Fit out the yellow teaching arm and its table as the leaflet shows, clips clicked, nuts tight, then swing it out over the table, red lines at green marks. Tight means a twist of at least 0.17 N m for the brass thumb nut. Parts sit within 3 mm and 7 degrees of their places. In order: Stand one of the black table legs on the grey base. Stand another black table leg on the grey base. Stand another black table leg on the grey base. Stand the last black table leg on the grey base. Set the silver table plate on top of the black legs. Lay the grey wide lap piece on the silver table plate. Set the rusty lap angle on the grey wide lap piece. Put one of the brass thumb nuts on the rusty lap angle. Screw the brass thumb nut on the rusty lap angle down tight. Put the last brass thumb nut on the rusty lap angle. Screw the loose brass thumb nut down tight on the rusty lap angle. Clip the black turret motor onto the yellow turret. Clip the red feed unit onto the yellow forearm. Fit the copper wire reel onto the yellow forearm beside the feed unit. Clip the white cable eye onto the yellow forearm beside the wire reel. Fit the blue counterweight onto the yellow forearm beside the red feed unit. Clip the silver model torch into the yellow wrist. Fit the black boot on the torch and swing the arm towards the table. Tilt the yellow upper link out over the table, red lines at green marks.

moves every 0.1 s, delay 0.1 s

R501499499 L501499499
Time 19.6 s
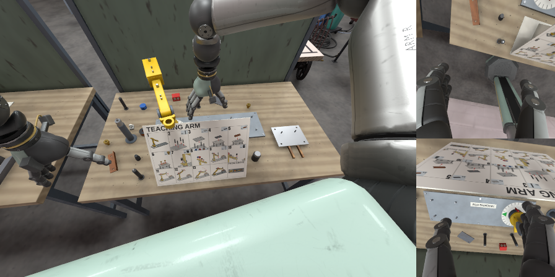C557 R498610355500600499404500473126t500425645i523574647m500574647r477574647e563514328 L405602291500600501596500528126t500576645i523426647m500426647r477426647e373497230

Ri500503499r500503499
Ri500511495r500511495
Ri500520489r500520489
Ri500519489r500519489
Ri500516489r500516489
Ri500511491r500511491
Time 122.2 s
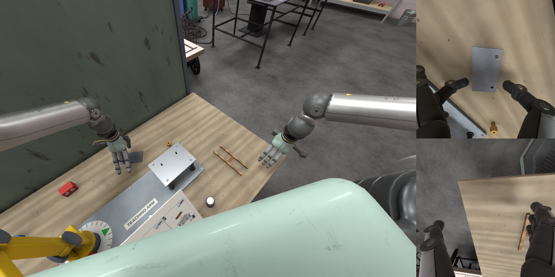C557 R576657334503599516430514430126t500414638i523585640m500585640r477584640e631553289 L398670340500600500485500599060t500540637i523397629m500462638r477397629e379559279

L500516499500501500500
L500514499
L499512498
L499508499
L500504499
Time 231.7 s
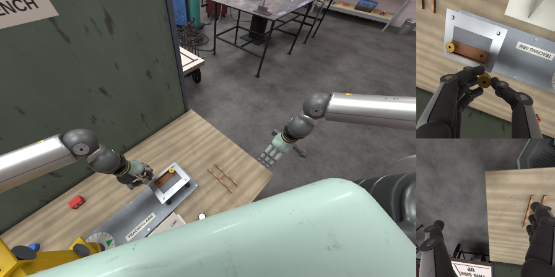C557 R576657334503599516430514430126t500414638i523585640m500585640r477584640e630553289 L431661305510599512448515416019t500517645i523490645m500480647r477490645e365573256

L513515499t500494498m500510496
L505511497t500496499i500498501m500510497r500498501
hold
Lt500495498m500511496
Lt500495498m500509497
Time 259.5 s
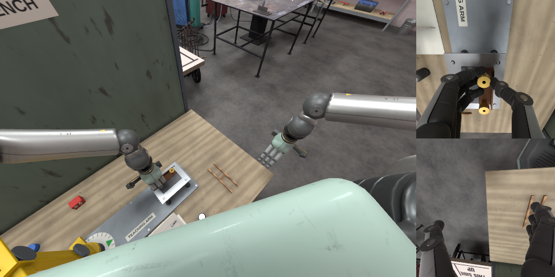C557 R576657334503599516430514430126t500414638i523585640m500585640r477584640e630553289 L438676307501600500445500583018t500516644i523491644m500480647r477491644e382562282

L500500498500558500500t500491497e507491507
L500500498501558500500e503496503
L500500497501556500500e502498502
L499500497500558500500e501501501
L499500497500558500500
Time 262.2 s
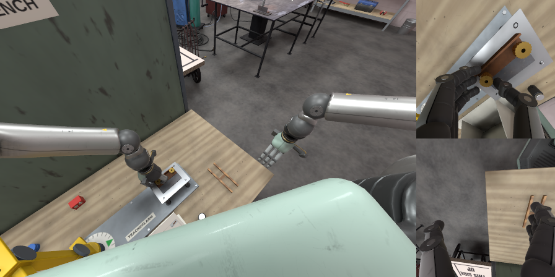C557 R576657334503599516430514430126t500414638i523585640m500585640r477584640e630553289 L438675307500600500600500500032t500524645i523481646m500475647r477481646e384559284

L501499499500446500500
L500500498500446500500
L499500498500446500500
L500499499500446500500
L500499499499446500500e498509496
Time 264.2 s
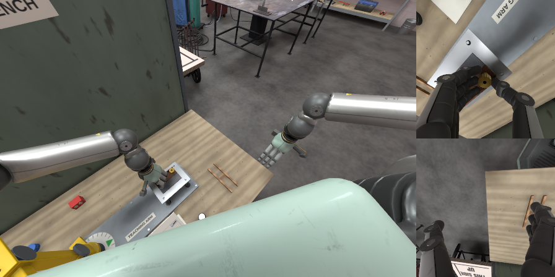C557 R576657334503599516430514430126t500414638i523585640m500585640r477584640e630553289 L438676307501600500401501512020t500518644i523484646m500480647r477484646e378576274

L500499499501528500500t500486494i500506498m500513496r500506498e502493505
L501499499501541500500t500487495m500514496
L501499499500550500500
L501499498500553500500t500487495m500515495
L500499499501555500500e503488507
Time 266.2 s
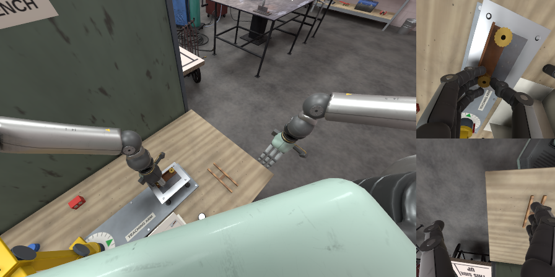C557 R576657334503599516430514430126t500414638i523585640m500585640r477584640e630553289 L439675307499600500582501443018t500516644i523491644m500480647r477491643e387555287

hold
L499500499500501500500
hold
Lm500515495
Lt500491496m500511497
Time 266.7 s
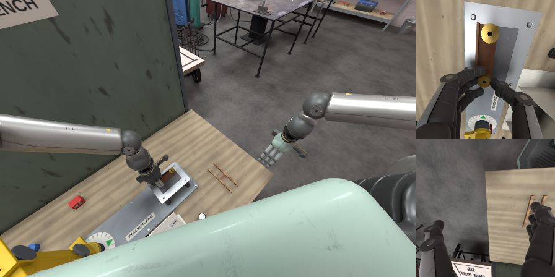C557 R576657334503599516430514430126t500414638i523585640m500585640r477584640e630553289 L439675307499600500571501429018t500516644i523491644m500480647r477491643e388553287

Lt500497499m500504499
L498499499t500501500m500499500
L498499500i500499500r500499500
L498499500500498499500i500498500m500499500r500498500
L498499500500487500500t500500499m500498500
L499499499500474500500t500502499i500496500m500497500r500496500
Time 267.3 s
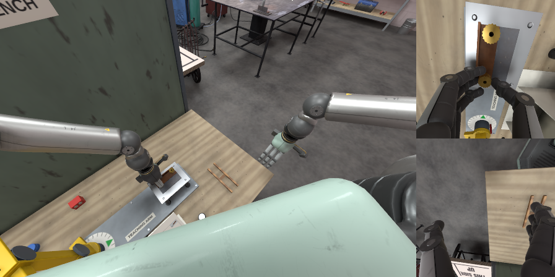C557 R576657334503599516430514430126t500414638i523585640m500585640r477584640e630553289 L438675307500600500572500430022t500519645i523491644m500479647r477490643e387553287

L499499499500461500500t500506500i500490502m500494500r500491502
L499499499500452500500t500508500i500488502r500488502e494508495
L499500498500448500500t500508500i500490502m500497500r500490502
L500500498500447500500t500503500i500493501m500500499r500493501
L500500498500447500500i500496501m500501500r500496501
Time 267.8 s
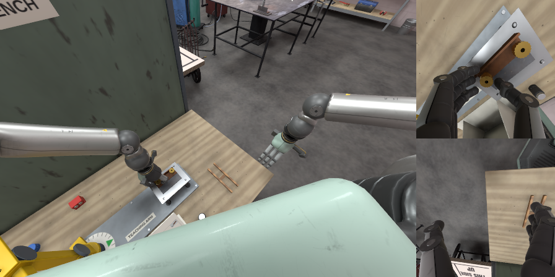C557 R576657334503599516430514430126t500414638i523585640m500585640r477584640e630553289 L438676307500600500600500497035t500527645i523479646m500473647r477479645e384558284

L500499499500449500500m500501500
L500499498499449500500
L500499498499448500500e497509496
L500500499500447500500
L500500499500447500500
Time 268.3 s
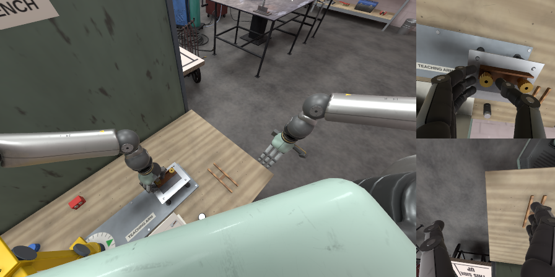C557 R576657334503599516430514430126t500414638i523585640m500585640r477584640e630553289 L438675307500600500557500582035t500527645i523475647m500475647r477475646e381565280

L499499499500448500500
L499499498500449500500
L500500499500449500500e501508498
L500500499499448500500
L500499499499447500500
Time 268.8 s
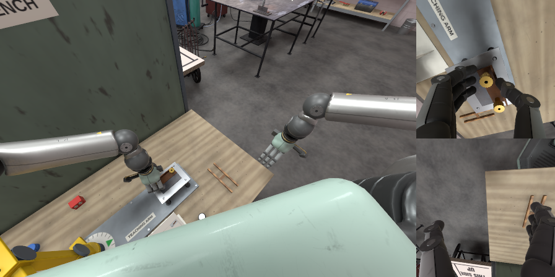C557 R576657334503599516430514430126t500414638i523585640m500585640r477584640e631553289 L439675307501600500462500592035t500527645i523475647m500475647r477475646e379570277

L499500499500447500500
L500500499500447500500
L499499499500447500500e501507498
L499499499500448500500
L500499500500450500500e502499502
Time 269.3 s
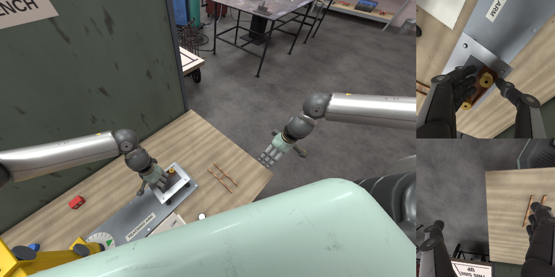C557 R576657334503599516430514430126t500414638i523585640m500585640r477584640e631553289 L439675307501600501401500517035t500527645i523475647m500475647r477475646e379576275

L500500499499457500500
L500499499500466500500e501500501
L499500498500481500500
L499499499
hold
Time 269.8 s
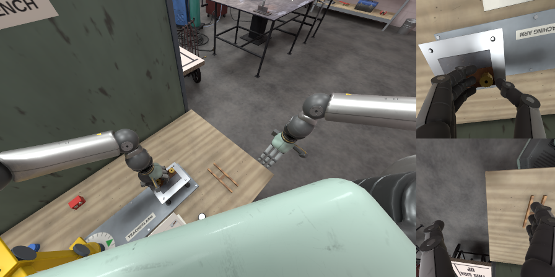C557 R576657334503599516430514430126t500414638i523585640m500585640r477584640e630553289 L439675307500600501413500450035t500527645i523475647m500475647r477475646e379576275

hold
hold
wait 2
L499500500t500497500i500503500m500504500r500503500
L498500501t500496500i500505500m500505500r500504500
L497500501t500496500m500505500r500504500
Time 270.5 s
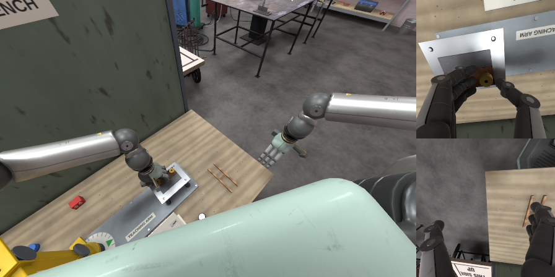C557 R576657334503599516430514430126t500414638i523585640m500585640r477584640e630553289 L439675307500600501414500450034t500527645i523476647m500475647r477476646e379576275

L497499501t500496500i500505500m500505500r500504500
L497500501t500496500i500505500m500505500r500504500
L497500500t500496500i500505500m500505500r500504500
L498500499t500496500i500505500m500505500r500504500
Lt500496500i500505500m500501500r500504500
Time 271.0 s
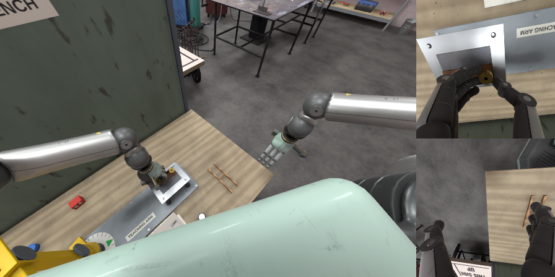C557 R576657334503599516430514430126t500414638i523585640m500585640r477584640e630553289 L437676308500600500414500450021t500521645i523484647m500482647r477482646e379576274

Lt500496500i500505500r500504500
Lt500501500i500505500m500500499r500504500
Lt500501500i500505500r500504500
Li500500499r500504500
Lr500504500
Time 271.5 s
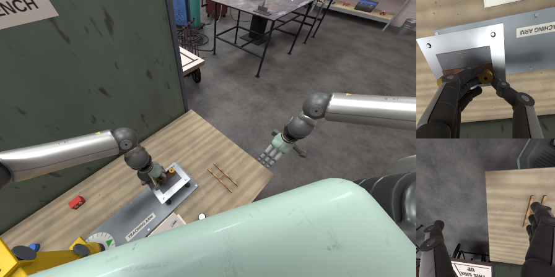C557 R576657334503599516430514430126t500414638i523585640m500585640r477584640e630553289 L437676308500600501414500450019t500519645i523489647m500482647r477488646e379576274

Li500499499r500504500
Lr500505500
L499499499r500505500
Lt500490496i500505498m500506498r500504498
Lt500480491i500511496m500511496r500507495
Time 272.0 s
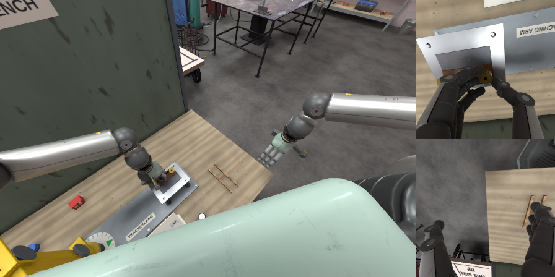C557 R576657334503599516430514430126t500414638i523585640m500585640r477584640e630553289 L437676308500600500414500450020t500519645i523488646m500482647r477494647e379576274

L499499499500502500500t500473486i500515494m500516494r500511494
L500499499500508500500t500476488
L501499500500515500500i500515494m500517494
L502499500500523500500i500516493
L502499500500528500500m500518493
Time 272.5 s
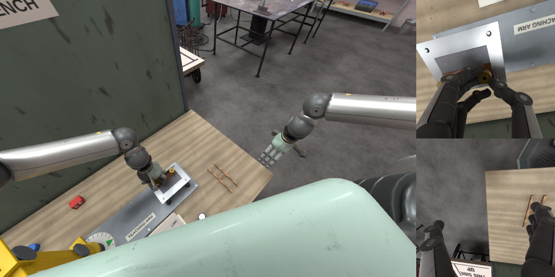C557 R576657334503599516430514430126t500414638i523585640m500585640r477584640e631553289 L437676309500600500408500460013t500513643i523489646m500483646r477505641e379576275

L502499500501529500500
L502499499501530500500e503492506
L502499499500530500500
L501499499500529500500
L502499499500530500500
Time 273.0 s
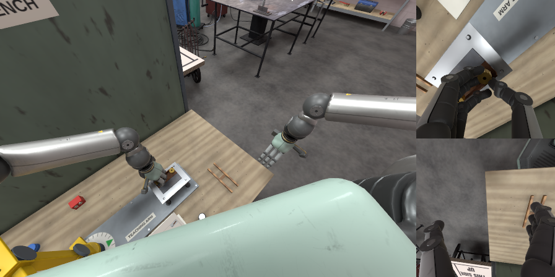C557 R576657334503599516430514430126t500414638i523585640m500585640r477584640e631553289 L438676309500600500401500514013t500513643i523489646m500483646r477506640e380572277

L502499498501530500500
L502498498501530500500
L501499498501528500500
L501499498500525500500e504493506
L501498498500519500500
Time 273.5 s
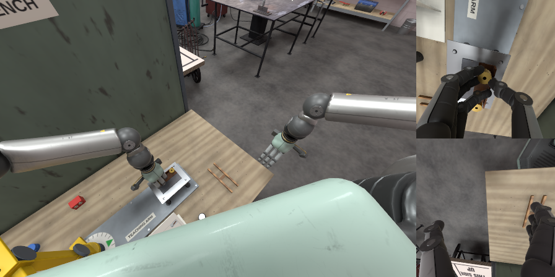C557 R576657334503599516430514430126t500414638i523585640m500585640r477584640e631553289 L440676309501600500424500565013t500513643i523489646m500483646r477506640e381570279

L500499498501510500500
L500499498501503500500
hold
hold
hold
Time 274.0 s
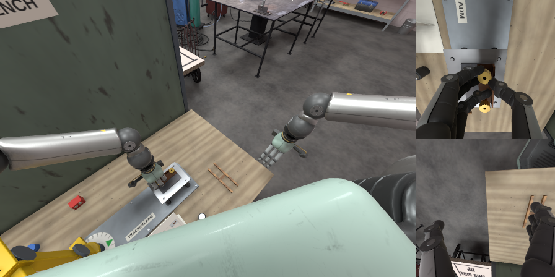C557 R576657334503599516430514430126t500414638i523585640m500585640r477584640e631553289 L440675309501600500437500578013t500513643i523489646m500483646r477506640e382568280

hold
L500498499
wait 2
L500498498500504500500
L500498498500508500500
L500498498501511500500
L500498498501513500500t500479490i500517493
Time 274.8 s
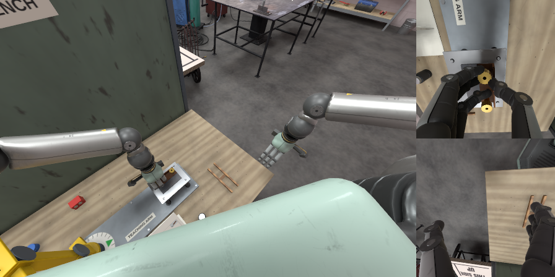C557 R576657334503599516430514430126t500414638i523585640m500585640r477584640e631553289 L440675308501600500443500582013t500513643i523489646m500483646r477506640e382568280

L500498498500514500500
L500498498500514500500
L500498498501512500500
L500498498501510500500
hold
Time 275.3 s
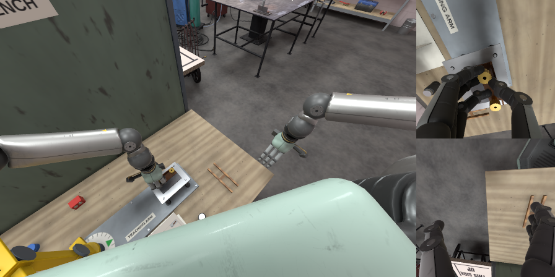C557 R576657334503599516430514430126t500414638i523585640m500585640r477584640e631553289 L440675308501600500464500593013t500514643i523489646m500483646r477506640e382567281

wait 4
L499498499
hold
hold
L499498499500504500500
L500498498500507500500
L500498498501509500500
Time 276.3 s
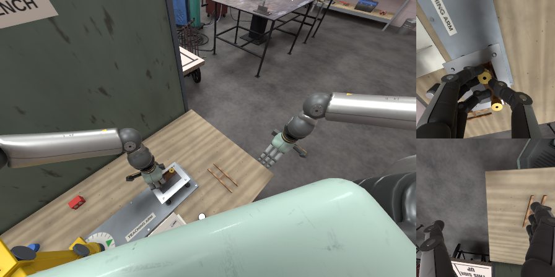C557 R576657334503599516430514430126t500414638i523585640m500585640r477584640e631553289 L440675308501600500469500595013t500514644i523489646m500483646r477506640e382567281

L500498498501510500500
L499498498500509500500
L500498498500507500500
L500498499501504500500i500518491
hold
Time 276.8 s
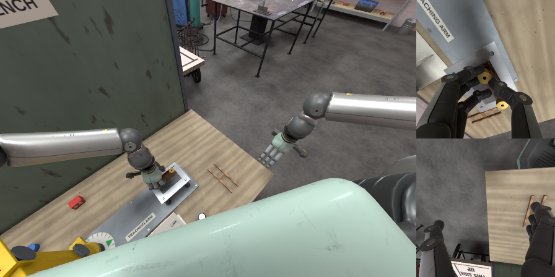C557 R576657334503599516430514430126t500414638i523585640m500585640r477584640e631553289 L441675308500600500484500599013t500514644i523489646m500483646r477506640e383566281

L499498499500501500500
hold
hold
L499498498501503500500
L500498498501506500500
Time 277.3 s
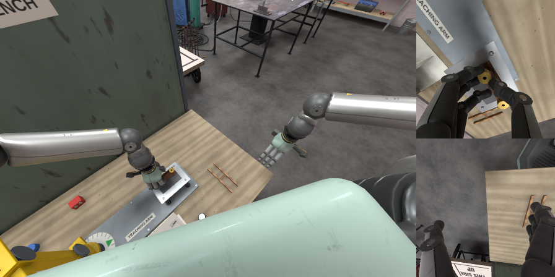C557 R576657334503599516430514430126t500414638i523585640m500585640r477584640e631553289 L441675308500600500486500599013t500514644i523489646m500483646r477506640e383566281

L500498498500509500500e502494503
L500498498500511500500
L499498498500510500500
L500498498500507500500
L500498498500504500500
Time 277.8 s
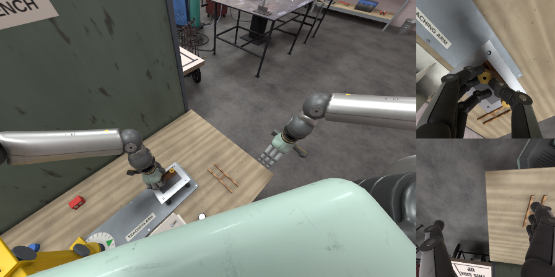C557 R576657334503599516430514430126t500414638i523585640m500585640r477584640e630553289 L441676307500600500502500600013t500514644i523489646m500483646r477506640e383565282

hold
hold
L499498498501503500500
L499498498501506500500
L499498498500509500500
